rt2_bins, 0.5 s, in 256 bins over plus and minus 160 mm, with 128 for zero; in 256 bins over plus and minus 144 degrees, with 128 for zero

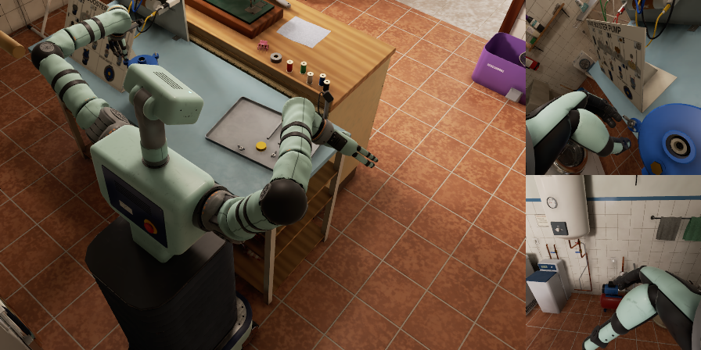R 369 -392 480, 68 -20 -71, -26 -96 2, 81, tips 13 -10 103, 18 89 104, 3 90 105. L 393 608 260, -1 -18 -98, -4 -98 18, 25, tips 12 -20 105, 20 -58 105, 6 -58 105. Base. Camera -447 -715 1438, 49 38 -79, 63 -78 1

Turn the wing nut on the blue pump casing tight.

0 128 128 128 128 128 128 0 128 128 128 128 128 128 128 128 128 128 128 117 128 128 129 176 128 128 128 128 128 128 128 128 128 128 128 128
